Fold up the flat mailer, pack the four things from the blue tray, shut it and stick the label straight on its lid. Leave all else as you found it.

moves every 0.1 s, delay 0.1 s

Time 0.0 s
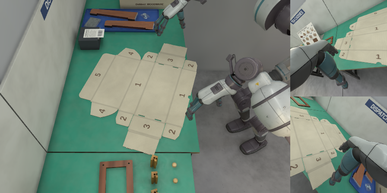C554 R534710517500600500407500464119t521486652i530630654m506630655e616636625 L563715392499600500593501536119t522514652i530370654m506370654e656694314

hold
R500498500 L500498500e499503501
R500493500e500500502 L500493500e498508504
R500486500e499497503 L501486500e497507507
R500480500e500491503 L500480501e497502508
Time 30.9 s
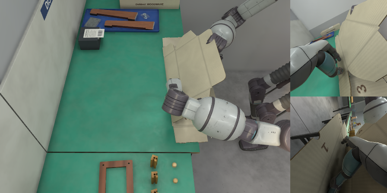C554 R552747451430571497500496400119t525455630i536657633m506660632e638737576 L536733421512597522514520403028t520467653i530418655m506418655e635703353

Rt504503501i506490505 Lt504509501
Lt504507501
R499514501504501500500t503503501i502491505 L503507499498500500500
R499523503507502500500t502503501i501491505 L510514499493500500500t504505501
R499527504508502500500t502503501i503491505 L514520500489500501500t505504501
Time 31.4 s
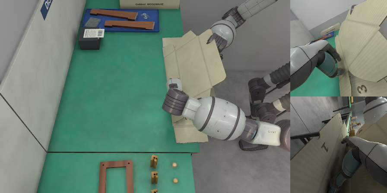C554 R552748451429571497500496400119t525455630i536658632m506660632e638737576 L537733421512597521513519403030t520469654i530418655m506418655e635703353

R497525503t504502500i504490506 L515523501489500502500
R495523502 L512523500491500501500t510505501
R494522502506502500500t508500500i509489508 Lt511504501
R493521502t510500500i511488509 L505522498t511503501
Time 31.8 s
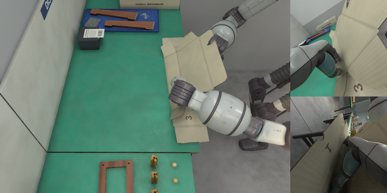C554 R553749452429571499500498400119t518457631i526661628m506660632e638737576 L541734421507600507513506401030t518469653i529419654m506418655e637701350

Rt511499499 Lt510501501
Rt512499499i512487510 Li502497502
Rt513499499i513486510 Lt507500501
Rt514499499i513485510 L504518498501499498500t507502500i502494502m500498500
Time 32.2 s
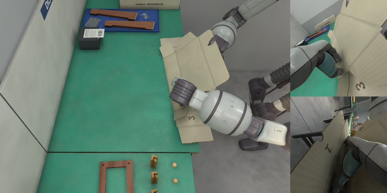C554 R553750452429570499500498400119t517457630i525662628m506660632e639738576 L542735421508600505513504401030t522469654i529420654m506418655e637701350

Rt514499499i514484511 L508510495507496497500t507501500i502493502
Rt515499499i515484511 L511501493512494495500i502493502
Rt515499499i515484511 L510491495512495495500i501494501
Rt515500499i516483511 L507484497510497496500i500499500
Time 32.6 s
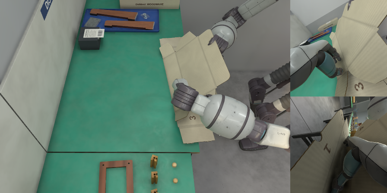C554 R553749452429570498500498400119t519455630i526662629m506660632e638738576 L544734420510598515518513402031t519467653i531415656m506416655e641702348

L505479499507498496500i499502499
Rt515500500i516483511 L503476500504498496500i499503499
Ri516482511 L503473501502499496500
Rt515501500i516482511 L503470500501499496500t506499500e496487494
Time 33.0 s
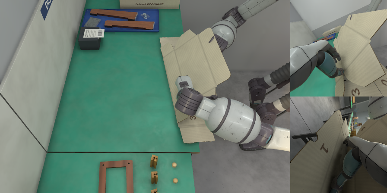C554 R553749451429570498500498400119t520455629i528661629m506660632e638737576 L547726419513596525521522405034t523470654i531414655m506416655e644701346

Ri516482511 L499472500500499496500t507497500
Ri516481511 L492476499500499496500t505496500
L480486498501500496500t500497500
Rt512502500 L469492496501500496500t498497500
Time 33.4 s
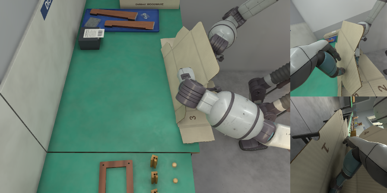C554 R553749451429571499500498400119t523454630i529661630m506660632e638737575 L548713420517595526522522405034t527470654i530416655m506416655e641697345

L465497496500500496500t497498500
Ri515480511 L464501494500500497500t496498500
Rt511503500 L465505491500500498500t496499499
L466509487500499498500
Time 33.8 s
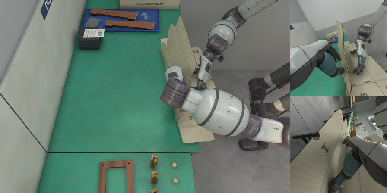C554 R553749451429571499500498400119t523454629i530661630m506660632e638737575 L535708417523594527523522405031t525467654i530416655m506416655e628694353

Rt510503500 L470513483499496498500t498501500
L475515481499493498500
Rt509503500i514479511 L483516477500487498500
L490517474501481498500e521504482
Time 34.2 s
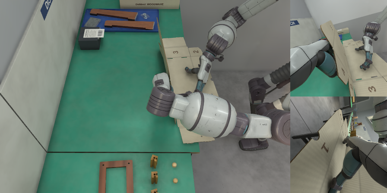C554 R553749451430571499500498400119t523455629i530661630m506660632e638737575 L525711412525593528527521406031t522467653i530416655m506416655e621692358

L494519471501479497500e529505477
L496519471500478496500
Rt509504501i514478511 L496520473500477496500
L496520473501477497500
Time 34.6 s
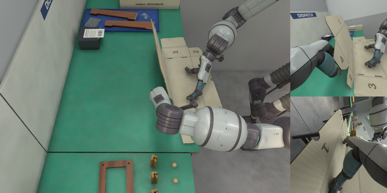C554 R553749451430571498499497400119t522455629i530661630m506660632e638737575 L522718400520591536556520420031t521467654i530416655m506416655e631694350

L499524476501478497500
Ri514478512 L502528479501478497500
L507536485502478497500
Ri514477512 L510539491502480497500
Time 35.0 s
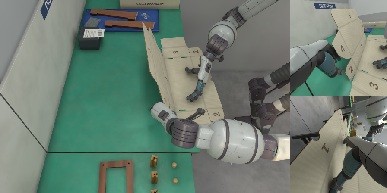C554 R553749451430571499499497400119t522455629i530661629m506660632e638737575 L522727390511590543580517443031t521467654i530416655m506416655e645697342

L506526496501488498500
L500510498
Ri514477513
Rt509505502
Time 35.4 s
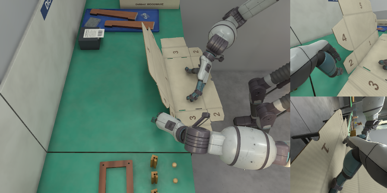C554 R553749451429571499499497400119t522455629i530661629m506660632e638737575 L525736388505589546590516460031t521467654i530416655m506416655e656699339

Ri514476513
hold
Ri513476513 L496505500
Ri513475513 L495506501
L496506500
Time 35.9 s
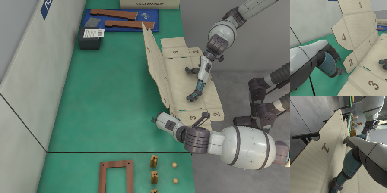C554 R553749451429571499499497400119t521455629i530661630m506660632e638737575 L525736388505589546590516459031t521467654i530416655m506416655e656700339

hold
hold
Ri513474513
L496503500t500499500i500502500m500502500
R494518504505501500500 L485501505500504500500
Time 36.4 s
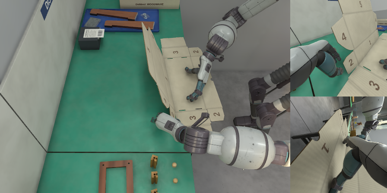C554 R553749451429571499499497400119t521455629i530661630m506660632e638737575 L525737388505589546590516459031t521467654i530416655m506416655e655700339

R494512504504502500500 L471498512500510501500
R488511504504503500500i512474513 L463496517500514502500
R482513505504506501500t508505502i509475512 L463495519500514501500e447494531
R479514505505508501500t506505502i508477511 L464494518500514501500
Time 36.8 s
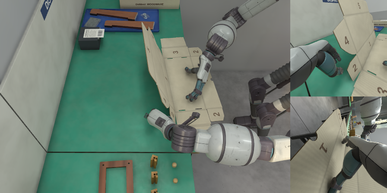C554 R551748452430571498498495400119t524456630i535658632m506660632e638737575 L515735392509589545584518448028t521467654i530418655m506418655e642701348

R479515504505508500500 L465494516499514502500
R478515503505508500500t505503501i507480510 L476498511499509501500
R478516504506508501500i506482509 L489501504
R484516503506506501500t504502500i506483508
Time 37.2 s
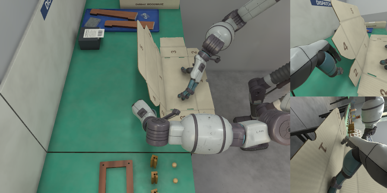C554 R544747452430572505488495401119t524457631i536655634m506660632e637739570 L502732399516589543572519434028t521466654i530418655m506418655e621696361

Ri505484508 L499502499
Rt503501500i505486507 L498503500500500500500
Ri504487507
R497514503t504501499i504488506
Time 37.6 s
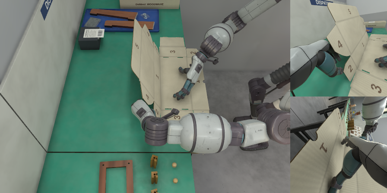C554 R541747453430571507484495401119t523457631i535655634m506660632e637739568 L502732399515589543572519433028t521466654i530418655m506418655e620696361

R498508502505502500500t504501499i503489506 L498502501500502500500
R500499501503501500500t504500499i503490505 L497501504501503500500
R507496500503498500500t503499498i502492505 L497500506501504500500
R515496498503494500500t502497497i502497502 L498500506500505501500
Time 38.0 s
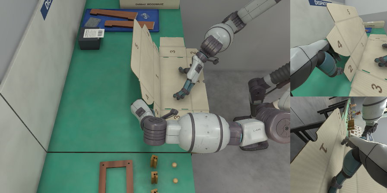C554 R541747453430571508484495401119t523459632i535651636m506660632e637739568 L501732399516589543570520432028t521466654i530418655m506418655e619696362

R520501497503491500500t498497498i502502499 L498499506500505501500
R520507498503491500500i501505497 L498499506500505500500
R513513499503494499500t498498498i500507496 L498499506500504500500
R505519500503498499500i500506496 L498500506500504500500
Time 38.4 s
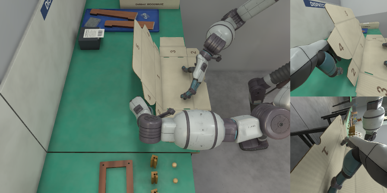C554 R548746452429570502495498400119t523457631i534650637m506660632e636737573 L500732402519589542565521427028t521466654i530418655m506418655e615694366

R501522500t499499499i501504497 L497500505501505500500
R500524500504500499500i504502499 L497500505501505500500
R499523501t504499500 L498501504
Rt507500501i509501501 L498503501500501500500
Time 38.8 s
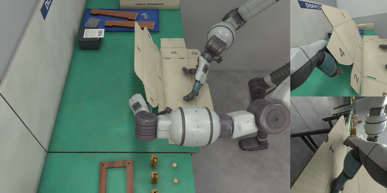C554 R550750451429570501497498400119t515455629i522658630m505660632e638738574 L500731405521589541560522423028t521466654i530418655m506418655e611692369

Rt510499500i511501501
Rt512499500i513501501
Rt514499501i515501502
Rt515499500i516501502 L497502499
